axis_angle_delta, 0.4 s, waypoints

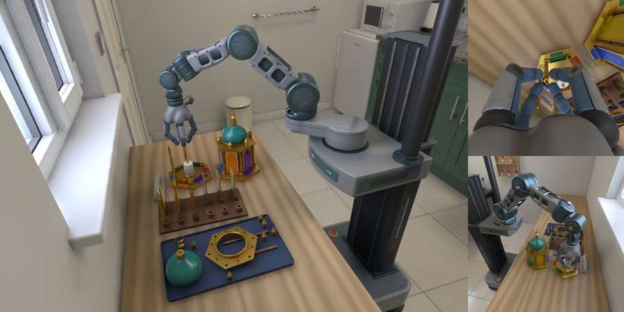R 605 -301 139, 0 0 -100, -2 100 0, 22, tips 0 -21 157, 21 0 157, 0 20 157, -21 0 157. Base. Camera 664 800 730, -20 -82 -54, -96 28 -7

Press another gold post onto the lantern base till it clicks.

position: 0.3 3.7 3.9; rotation: -0.02 -0.07 1.00 2.8; gripper: 2.2; thumb: 0.0 -0.1 0.1; index: 0.0 0.0 0.0; middle: 0.0 0.1 -0.1; ring: 0.0 0.0 0.1
base: 0.0 0.0 0.0
